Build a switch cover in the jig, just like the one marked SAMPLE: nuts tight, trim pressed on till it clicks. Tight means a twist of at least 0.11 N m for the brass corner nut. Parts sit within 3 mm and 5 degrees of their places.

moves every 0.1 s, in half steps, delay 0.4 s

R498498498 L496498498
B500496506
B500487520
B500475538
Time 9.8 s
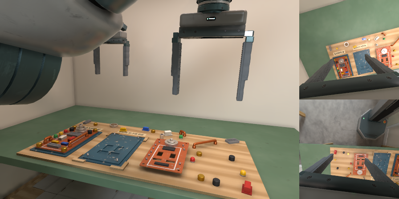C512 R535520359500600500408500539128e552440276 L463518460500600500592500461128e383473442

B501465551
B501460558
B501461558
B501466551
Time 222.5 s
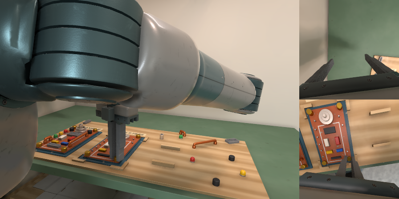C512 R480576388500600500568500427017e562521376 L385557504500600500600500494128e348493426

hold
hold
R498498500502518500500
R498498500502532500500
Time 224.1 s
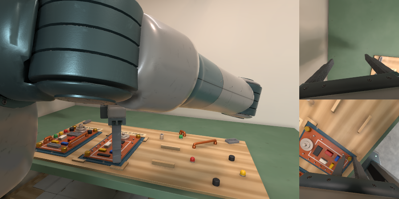C512 R479576389500600500519500402030e561523376 L385557504500600500600500494128e348493426

R495436524e495436522
R489426551e488414533
R481440585e476428539
R476468608498500500532e466462540
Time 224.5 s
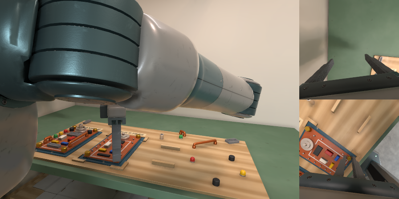C512 R479574389500600500519500402024e561521376 L385557504500600500600500494128e348493426

R475488624
R476498630500502500500
R476500630
R474500630
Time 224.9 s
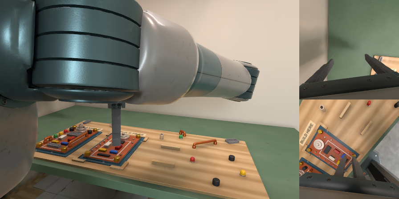C512 R477564398500600500519500402024e558510382 L385557503500600500600500494128e348493426

R474500630
R474500632
R474502632504502500500
R474502632
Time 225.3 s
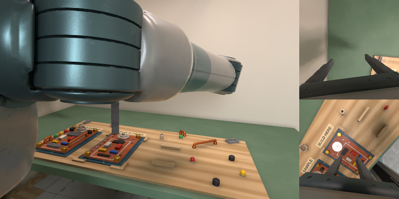C512 R473563420500600498519498402056e549509390 L385557504500600500600500494128e348493426

R474502632
R476504630
R477518624
R480538609
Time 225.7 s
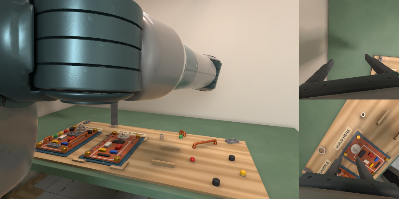C512 R469563440500600498518498402056e540508396 L385557504500600500600500494128e348493426

R486554575
R494562538
R499552512
R500536500
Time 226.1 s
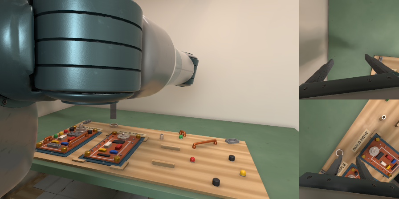C512 R464565465500600498518498402056e520506405 L385557504500600500600500494128e348493426

R502520498
hold
hold
hold
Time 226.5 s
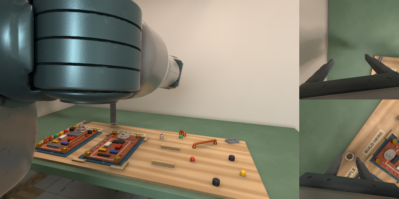C512 R462574472500600499518499402056e516510406 L385557504500600500600500494128e348493426

hold
hold
hold
hold
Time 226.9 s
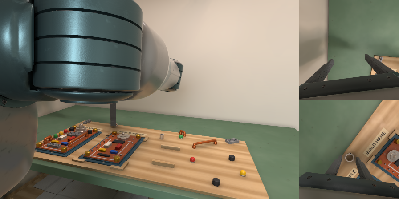C512 R462576472500600500518500402056e516511406 L385557504500600500600500494128e348493426

hold
R504506496
R504512494500502500500
R504516494
R502514494
R502510496
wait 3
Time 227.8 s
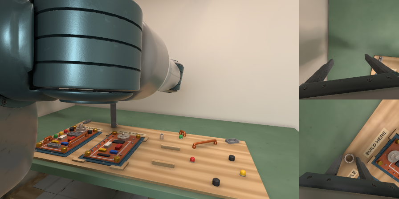C512 R463578472500600500517500401056e517513405 L385557504500600500600500494128e348493426

R500498498500500500460
R500498498500500500460
R500498498500500500460
R500498498500500500490
R502498498502500500490
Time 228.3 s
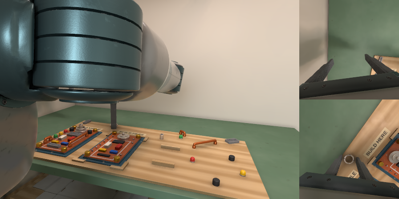C512 R463580472500600500517500401056e517513405 L385557504500600500600500494128e348493426

R502500496502500500490
R502500496
hold
hold
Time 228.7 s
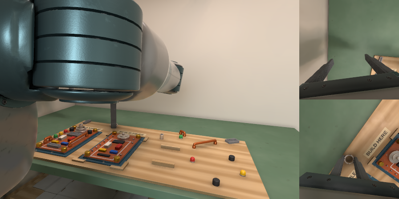C512 R463580472500600500517500401039e516513405 L385557504500600500600500494128e348493426

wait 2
R500478498500494500500
R502452494500486500500
R507420480500462502500
R517408457500438500500
R532428424500420500500
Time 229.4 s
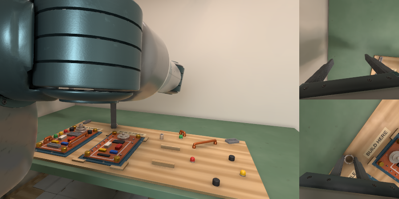C512 R463580472501600500517500401039e517513405 L385557504500600500600500494128e348493426

R542460395498414500500
R551486377496412500500
R552496369496410500500
R552502369496410500500
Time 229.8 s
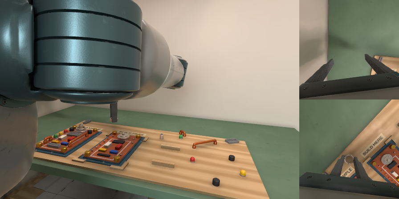C512 R464568468500600501540501409039e524506404 L385557504500600500600500494128e348493426

R551510373498414500500
R538528400498436500500
R526544432498458500500
R512546465
